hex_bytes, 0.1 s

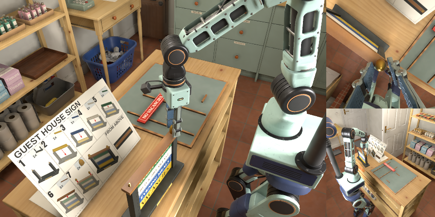R 25 644 637, 0 100 -1, -37 1 93, 38. Base. Camera 860, -1 66 75, 100 1 0

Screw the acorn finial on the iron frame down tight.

8008008008007FF754B8F800800800
